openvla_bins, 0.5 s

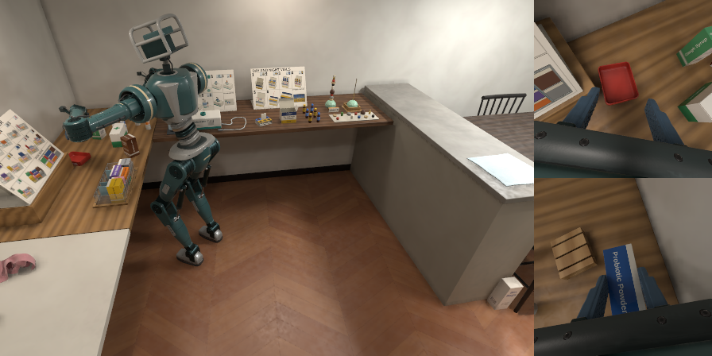R -930 -607 2323, -63 67 38, -13 -57 81, 42. L -1007 -228 1656, -53 41 74, 57 -47 67, 66. Base. Camera 1776, 1 -81 -58

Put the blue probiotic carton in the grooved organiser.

128 77 73 128 109 116 75 128 128 128 128 128 128 153 128 128 128
